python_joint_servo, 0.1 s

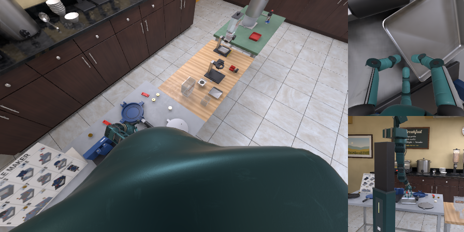R joints -40 20 60 -35 -77 -125, 394 175 27, -26 -27 -93, -95 27 18, 29, tips 0 -23 153, 20 11 153, -19 11 152. Torso joints 812. Base. Camera 88 -18 885, 41 -13 -90, -30 -95 0
arm.servo_j([-0.697, 0.346, 1.040, -0.608, -1.347, -2.187])
arm.gripper.move(0.029)
arm.move_thumb(0.000, -0.023, 0.153)
arm.move_index(0.020, 0.011, 0.153)
arm.move_middle(-0.019, 0.011, 0.152)
torso.move(0.812)
base.move(0.000, 0.000, 0.000)

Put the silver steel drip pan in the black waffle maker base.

arm.servo_j([-0.696, 0.358, 0.980, -0.615, -1.306, -2.160])
arm.move_thumb(0.000, -0.023, 0.152)
arm.move_index(0.020, 0.012, 0.153)
arm.move_middle(-0.020, 0.012, 0.153)
